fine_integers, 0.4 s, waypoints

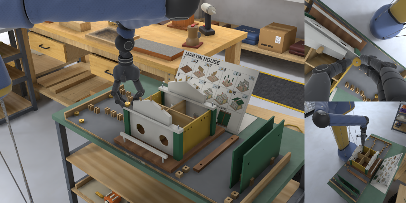R 615 -202 195, 0 1 -100, -61 79 1, 23, tips 0 -22 176, 15 22 178, -15 24 178. Base. Camera -241 -1312 968, 58 65 -49, 73 -68 -3
61535,-20206,19549,10103,-29727,-115,2264,0,-2217,17592,1517,2216,17777,-1517,2378,17844,0,0,0

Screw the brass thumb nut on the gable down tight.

61671,-19929,19546,19058,-24873,-68,2474,0,-2368,17593,1517,2225,17770,-1517,2397,17839,-3,1,1
